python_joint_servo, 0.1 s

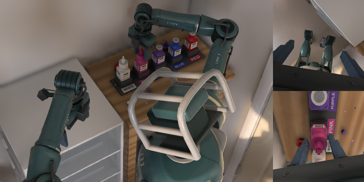R joints -8 104 16 104 -75 94 -54, 371 -458 119, 0 -1 -100, -95 32 0, 46. L joints 137 24 -97 98 -46 97 -106, 348 58 274, 0 0 -100, 0 -100 0, 110. Torso joints 267. Base. Camera -120 653 1336, 27 -59 -77, -89 -45 3
right.servo_j([-0.146, 1.823, 0.287, 1.812, -1.302, 1.645, -0.944])
right.gripper.move(0.046)
left.servo_j([2.389, 0.423, -1.693, 1.709, -0.805, 1.691, -1.856])
left.gripper.move(0.110)
torso.move(0.267)
base.move(0.000, 0.000, 0.000)

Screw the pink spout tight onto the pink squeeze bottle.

right.servo_j([-0.146, 1.820, 0.291, 1.813, -1.305, 1.648, -1.039])
